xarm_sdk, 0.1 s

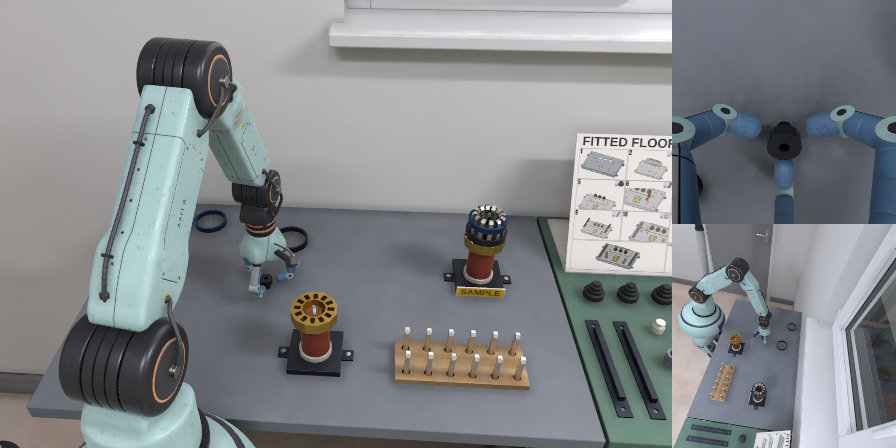R 438 -84 872, 0 0 -100, -33 94 0, 42, tips 0 -29 133, 25 14 132, -25 15 133. Base. Camera -472 -295 1755, 78 5 -62, 6 -100 -1
arm.set_servo_cartesian([438.0, -84.5, 871.8, 179.8, 0.1, -160.7])
arm.set_gripper_position(249)
arm.move_thumb(0.0, -29.2, 132.5)
arm.move_index(24.9, 14.0, 132.4)
arm.move_middle(-24.6, 14.7, 132.6)
base.move(0.0, 0.0, 0.0)

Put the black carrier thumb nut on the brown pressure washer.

arm.set_servo_cartesian([438.0, -84.6, 871.9, 179.8, 0.1, -160.7])
arm.set_gripper_position(198)
arm.move_thumb(0.0, -22.2, 132.5)
arm.move_index(19.9, 11.0, 132.4)
arm.move_middle(-19.6, 11.7, 132.6)
base.move(-0.1, -0.1, 0.0)
